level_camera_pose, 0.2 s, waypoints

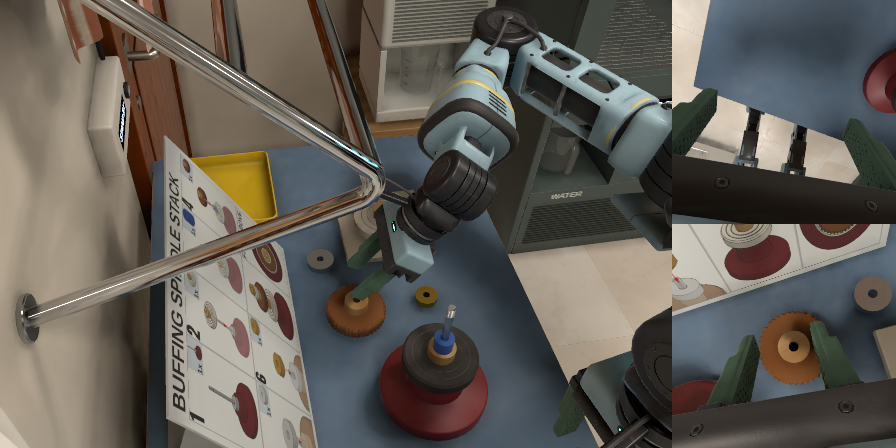R 46 732 600, -57 82 -5, -9 -1 100, 46. L 239 552 226, 0 100 0, -34 0 94, 110. Base. Camera 828, 1 72 69, 100 -2 0
R511683400443582495491499600046 L560638307500600500466500594110 B500500500

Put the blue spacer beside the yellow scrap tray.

R515672396443582498495499600046 L560638306
